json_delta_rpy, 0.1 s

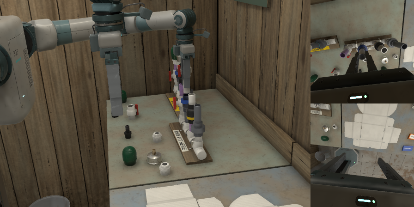R 417 -314 397, 0 0 -100, 0 -100 0, 128. L 687 237 240, -1 0 -100, 3 -100 0, 25. Base. Camera 439 -1114 682, 8 93 -36, 99 -11 -6

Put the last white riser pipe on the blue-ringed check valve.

{"left": {"position": {"x": -0.5, "y": -1.0, "z": 0.0}, "grip": 0.12}}
